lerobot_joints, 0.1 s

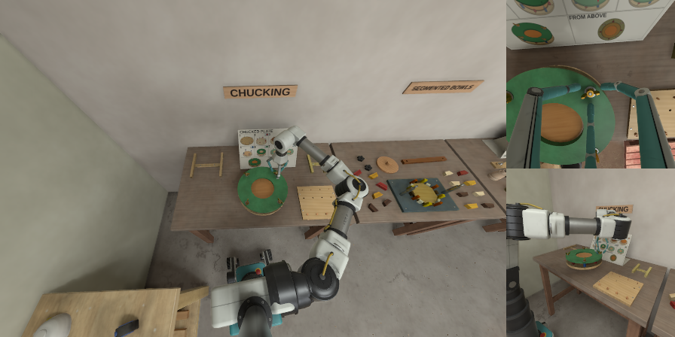R joints 86 49 -76 84 -96 98 -15, 585 -252 109, 0 0 -100, -66 -75 0, 46, tips 0 -30 199, 26 15 199, -25 15 200. Torso joints 332. Base. Head -10 58. Camera 89 -21 1008, 52 -9 -85, -17 -98 0
{"j1.pos": 85.7, "j2.pos": 49.1, "j3.pos": -76.2, "j4.pos": 84.1, "j5.pos": -95.9, "j6.pos": 98.0, "j7.pos": -14.7, "grip.pos": 26, "thumb_x.pos": 0.0, "thumb_y.pos": -29.6, "thumb_z.pos": 199.5, "index_x.pos": 25.6, "index_y.pos": 14.7, "index_z.pos": 199.5, "middle_x.pos": -25.1, "middle_y.pos": 14.6, "middle_z.pos": 199.6, "t1.pos": 332.3, "forward.pos": 0.0, "left.pos": 0.0, "turn_left.pos": 0.0, "pan.pos": -10.0, "tilt.pos": 58.0}

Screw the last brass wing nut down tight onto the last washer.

{"j1.pos": 86.1, "j2.pos": 49.2, "j3.pos": -76.8, "j4.pos": 84.3, "j5.pos": -95.6, "j6.pos": 97.8, "j7.pos": -53.0, "grip.pos": 26, "thumb_x.pos": 0.0, "thumb_y.pos": -30.0, "thumb_z.pos": 199.5, "index_x.pos": 26.0, "index_y.pos": 14.6, "index_z.pos": 199.3, "middle_x.pos": -25.4, "middle_y.pos": 14.3, "middle_z.pos": 199.5, "t1.pos": 332.3, "forward.pos": 0.0, "left.pos": -0.2, "turn_left.pos": 0.0, "pan.pos": -9.9, "tilt.pos": 58.0}
